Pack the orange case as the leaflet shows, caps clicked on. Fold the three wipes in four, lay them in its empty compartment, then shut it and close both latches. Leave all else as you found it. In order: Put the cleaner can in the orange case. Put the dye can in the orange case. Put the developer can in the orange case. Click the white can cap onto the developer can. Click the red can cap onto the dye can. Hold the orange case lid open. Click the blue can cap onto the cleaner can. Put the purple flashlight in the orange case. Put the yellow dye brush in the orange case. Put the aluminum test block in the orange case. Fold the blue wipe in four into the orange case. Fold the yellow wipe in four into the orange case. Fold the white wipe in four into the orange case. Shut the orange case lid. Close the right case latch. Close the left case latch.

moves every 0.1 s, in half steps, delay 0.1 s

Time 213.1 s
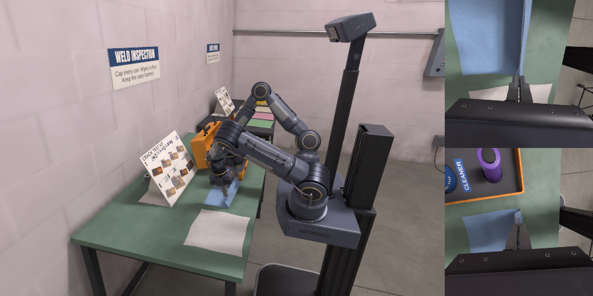C524 R520686565525597501593476471002e547562566 L504686515526597501593476471002e504581454

hold
R488500504499500496500 L486500504499498496500
R471500509501498492500 L471500509499498491500
R464504511501498490500 L466504511500500489500
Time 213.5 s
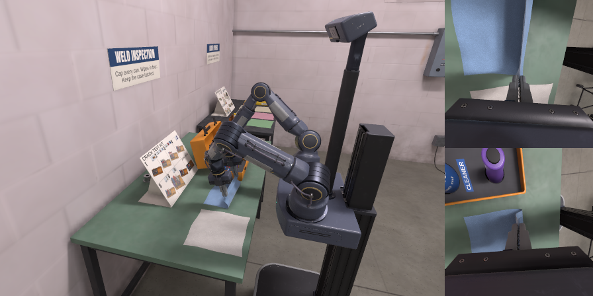C524 R518686566527596501592474471002e547563566 L502686516528596501592474472002e504582454

R469506510501500490500 L469506510501500492500
R471510511500500489500 L469510510501498492500
R471512509499498491500 L469512508501498492500
R471516509501498492500 L471516509501500490500
